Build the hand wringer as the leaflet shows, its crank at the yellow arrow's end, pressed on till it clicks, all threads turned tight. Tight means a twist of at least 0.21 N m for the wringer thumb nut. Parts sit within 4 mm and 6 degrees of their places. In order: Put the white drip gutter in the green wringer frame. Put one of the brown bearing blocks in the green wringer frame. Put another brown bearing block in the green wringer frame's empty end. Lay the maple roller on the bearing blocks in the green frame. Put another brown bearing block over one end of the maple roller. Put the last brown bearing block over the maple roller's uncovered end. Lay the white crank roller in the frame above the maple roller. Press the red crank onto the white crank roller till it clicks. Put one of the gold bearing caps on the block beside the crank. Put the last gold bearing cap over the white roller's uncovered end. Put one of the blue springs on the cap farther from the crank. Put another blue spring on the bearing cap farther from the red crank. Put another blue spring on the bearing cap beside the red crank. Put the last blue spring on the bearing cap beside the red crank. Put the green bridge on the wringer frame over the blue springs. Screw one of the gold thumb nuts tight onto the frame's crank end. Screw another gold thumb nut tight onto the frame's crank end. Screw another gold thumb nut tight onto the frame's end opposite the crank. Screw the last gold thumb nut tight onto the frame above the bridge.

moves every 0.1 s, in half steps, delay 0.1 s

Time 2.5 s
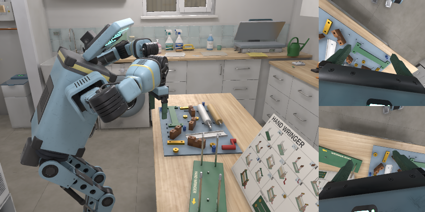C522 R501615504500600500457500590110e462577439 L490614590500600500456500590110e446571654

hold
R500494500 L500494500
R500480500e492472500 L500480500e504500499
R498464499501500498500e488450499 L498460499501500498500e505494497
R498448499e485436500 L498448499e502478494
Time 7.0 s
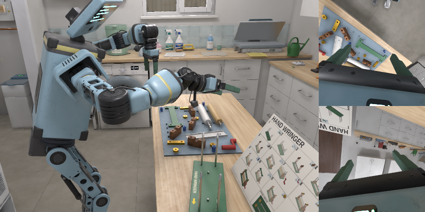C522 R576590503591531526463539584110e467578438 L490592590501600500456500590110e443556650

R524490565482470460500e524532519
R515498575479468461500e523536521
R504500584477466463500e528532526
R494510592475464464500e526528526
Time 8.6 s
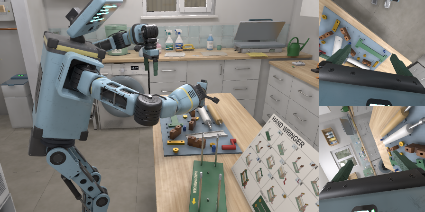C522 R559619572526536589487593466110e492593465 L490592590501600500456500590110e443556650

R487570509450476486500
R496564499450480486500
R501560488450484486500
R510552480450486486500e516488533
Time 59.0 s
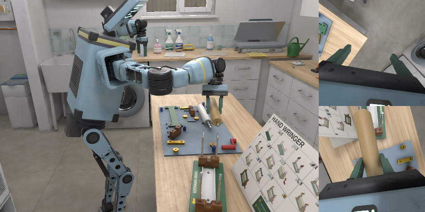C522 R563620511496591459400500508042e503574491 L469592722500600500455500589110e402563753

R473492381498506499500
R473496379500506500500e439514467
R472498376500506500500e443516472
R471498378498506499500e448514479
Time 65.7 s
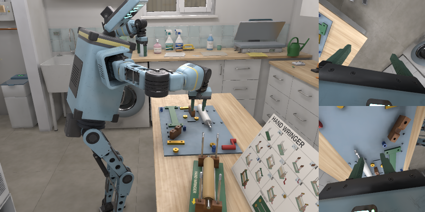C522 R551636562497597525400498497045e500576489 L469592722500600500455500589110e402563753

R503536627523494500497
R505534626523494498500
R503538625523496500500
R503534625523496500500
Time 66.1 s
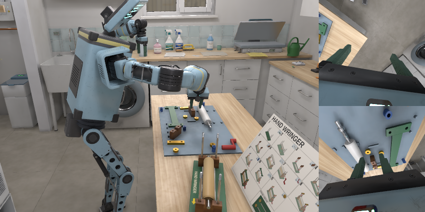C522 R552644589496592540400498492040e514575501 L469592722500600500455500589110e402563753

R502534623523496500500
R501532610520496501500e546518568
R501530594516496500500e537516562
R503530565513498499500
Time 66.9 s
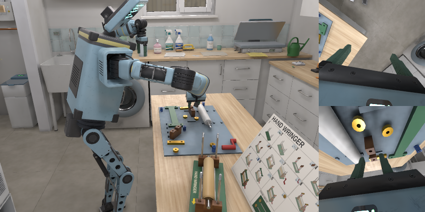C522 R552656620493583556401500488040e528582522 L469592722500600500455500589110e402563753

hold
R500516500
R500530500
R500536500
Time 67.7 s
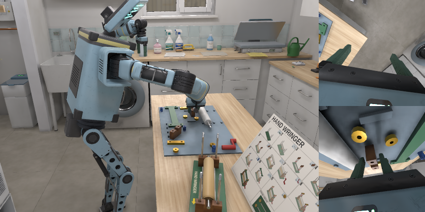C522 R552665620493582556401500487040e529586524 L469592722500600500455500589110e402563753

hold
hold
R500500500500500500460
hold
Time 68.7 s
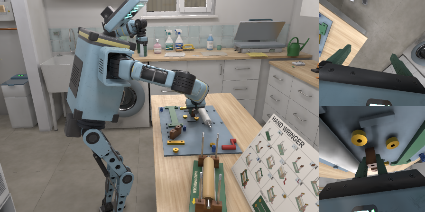C522 R552667620493582557401500487023e529587525 L469592722500600500455500589110e402563753

R497462460500510500500
R495466434499516502500
R494464409500522500500
R492462394500526500500
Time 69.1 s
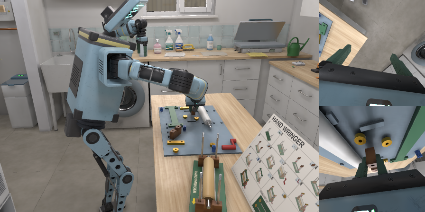C522 R551659612497582557400500495023e524583515 L469592722500600500455500589110e402563753

R492460386500528500500
R492460386500528500500
R492460386499530502500
R492460386501530502500
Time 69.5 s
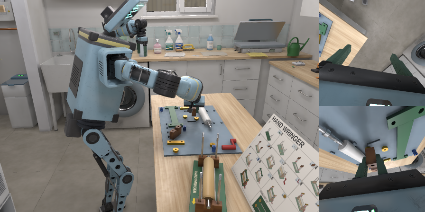C522 R550651588509582556401501516023e507579495 L469592722500600500455500589110e402563753

R492460386500530500500
R492460384500530500500e385504444
R492460384500532500500
R492460386500532500500
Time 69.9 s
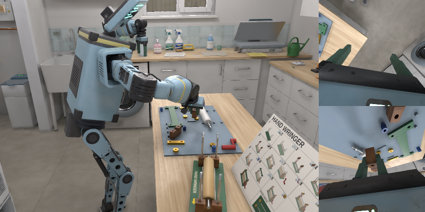C522 R548642563522582552407500538023e483578480 L469592722500600500455500589110e402563753

R492460384500532500500
R494460384500532500500e406508487
R493460382500532500500e411508492
R493460382500532500500e422504497
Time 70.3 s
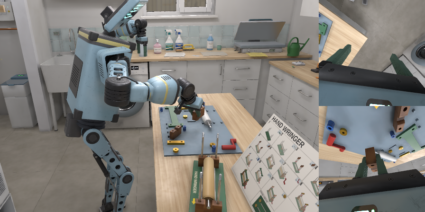C522 R547633537534582546419500559023e461579475 L469592722500600500455500589110e402563753

R493460382499532502500e435502501
R493460382500534500500e443502505
R491460381500532500500e451498505
R491460381500532500500e459496505
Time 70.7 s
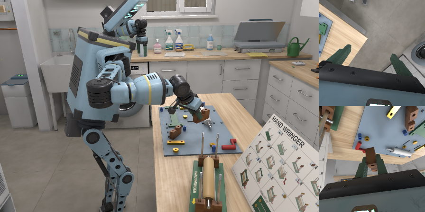C522 R545624512544582536436500577023e445580475 L469592722500600500455500589110e402563753

R491460381500532500500e470494504
R491466379498532499500e476494504
R492470378498532499500e485492502
R491478375500534500500e491492502
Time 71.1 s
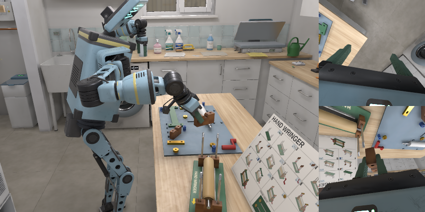C522 R543616486551582525456500590023e438579476 L469592722500600500455500589110e402563753

R491486375500534500500e496494501
R489494375498534499500e502494499
R489502375498534499500e509496498
R489510375500534500500e518498496
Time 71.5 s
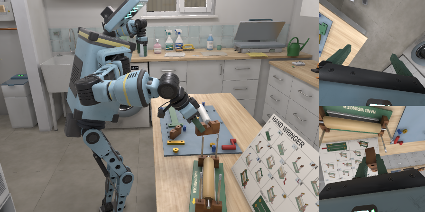C522 R541612459555582511480500598023e437578476 L469592722500600500455500589110e402563753

R490516377500534500500e528500495
R490516379498532499500e533500494
R490518394498528501500e536502495
R492514415498524499500
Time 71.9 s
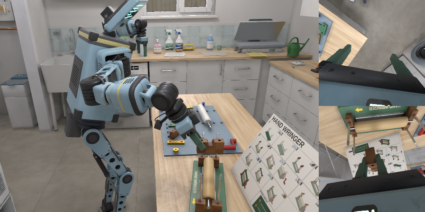C522 R539615432556583498504500600023e443578476 L469592722500600500455500589110e402563753

R497520443498516499500
R498520468498508499500
R501514488
hold
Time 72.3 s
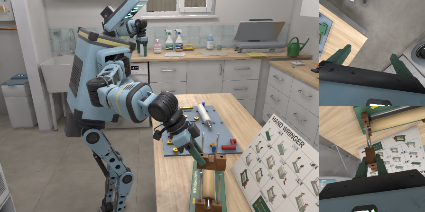C522 R537619419556582491517500599023e448579475 L469592722500600500455500589110e402563753

hold
R500500500
hold
R500506500
R500510500
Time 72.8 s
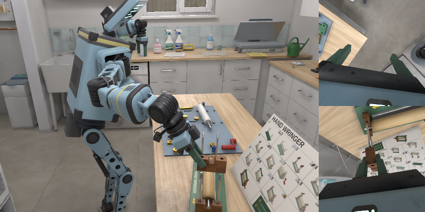C522 R537620418556582490517501599023e449579475 L469592722500600500455500589110e402563753

R500512500
R500510500
R500510500500502500500
R499512502
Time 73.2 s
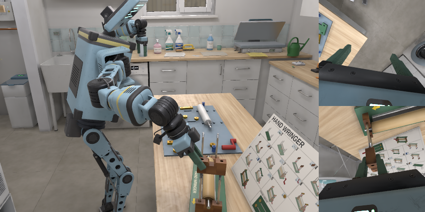C522 R537622418556582490517501599023e449580475 L469592722500600500455500589110e402563753

R499512502
R500510500
R500510500
R502512501
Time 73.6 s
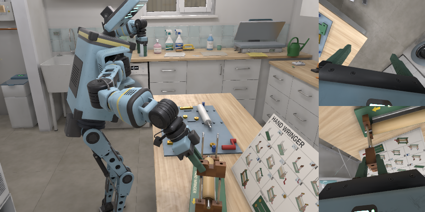C522 R537624418556582490518501598023e448580475 L469592722500600500455500589110e402563753

R500512500
R500510500
R500510500
R500512500
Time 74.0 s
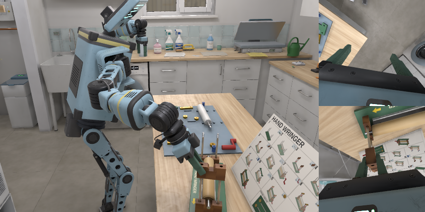C522 R538627418556582490517501598023e449581475 L469592722500600500455500589110e402563753

R500512500
R500510500
R500508500
hold
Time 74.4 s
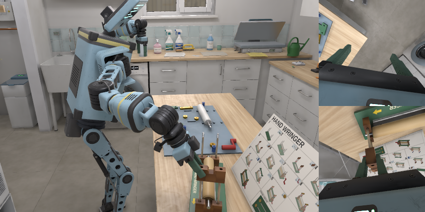C522 R538629418556582490517501598023e449582475 L469592722500600500455500589110e402563753

hold
hold
R500518500
R500538500
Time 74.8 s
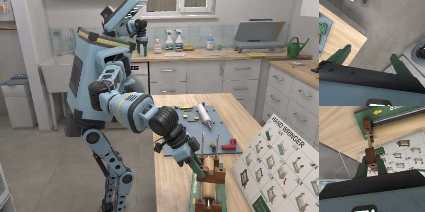C522 R538630418556582490517501598023e449582475 L469592722500600500455500589110e402563753

R500554500e506528502
R500562500e507536504
R500566500
R500564500
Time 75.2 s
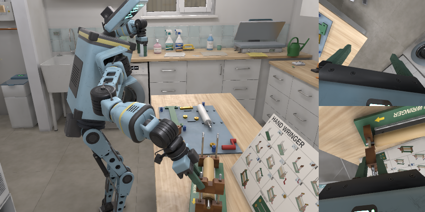C522 R538643418556582490517501598023e450588476 L469592722500600500455500589110e402563753

R500552500
R500538500499500502500
R500520500
hold
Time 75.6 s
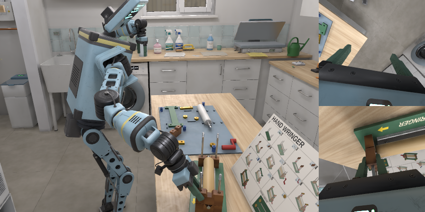C522 R538653418555583490517501598023e452593477 L469592722500600500455500589110e402563753

hold
hold
R500502500502500501513
hold
hold
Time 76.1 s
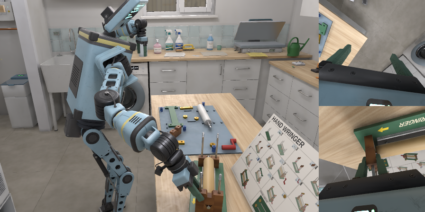C522 R538653418555583490517500598030e452593477 L469592722500600500455500589110e402564753

hold
R496490501
R487474503
R476456504
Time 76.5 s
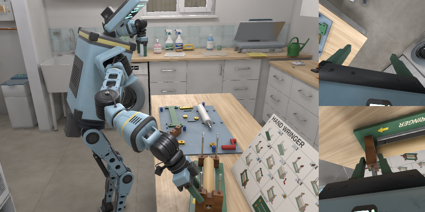C522 R537652418555583490517500598036e452593477 L469592722500600500455500589110e402564753

R469442506e454478500
R471438509500498500500
R475446508499496502500
R483462518498488506500
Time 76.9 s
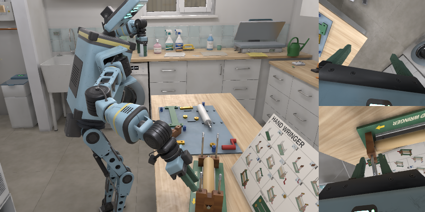C522 R532641420555583490517500599036e444588476 L469591722500600500455500589110e402563753

R486476536495478511500
R484482558492464521500
R481480578491452526500e485466500
R476476589490444530500e487464501
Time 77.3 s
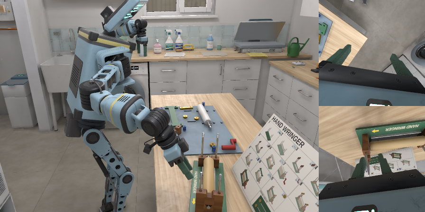C522 R528635427549587495501505600036e439581476 L469592722500600500455500589110e402563753

R472472596487438534500e489458501
R473470600486434536500e498454501
R473470600487432534500e499456502
R470470602488432530500e499460502
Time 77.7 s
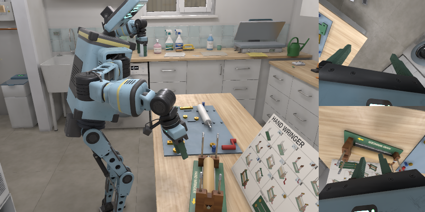C522 R522629447526596503456509589036e437573477 L469592722500600500455500589110e402563753

R470468604489430526500e497466503
R472466604492428521500e499474504
R473466607494426515500e495480505
R474466609495426509500e493486504
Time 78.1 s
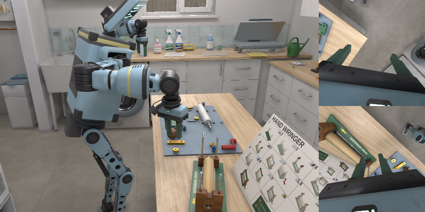C522 R516622469506600502417504555036e436565477 L469592722500600500455500589110e402563753

R476466610496426505500e493492502
R479468608499424504500
R484476603500424500500e509506498
R490488599502424501500e520512495
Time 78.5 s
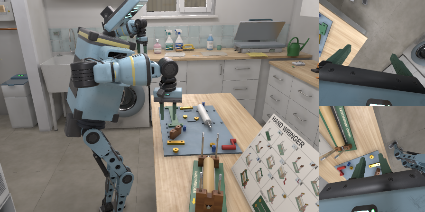C522 R510614492500600500400500503036e434562478 L469592722500600500455500589110e402563753

R495498594502424501500e531514492
R503510588502424501500e544514489
R509522581502426499500e555514490
R515534575502426501500e563512490
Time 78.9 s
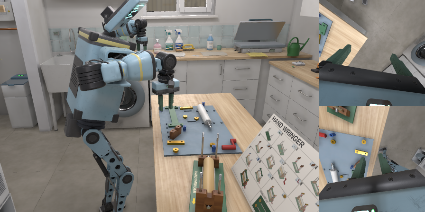C522 R509614512500600500414500448036e441565477 L469592722500600500455500589110e402563753

R520544570500426500500e576510496
R523552566499426502500e583512498
R524552565500426506500e593512502
R524552563499428510500e606512513
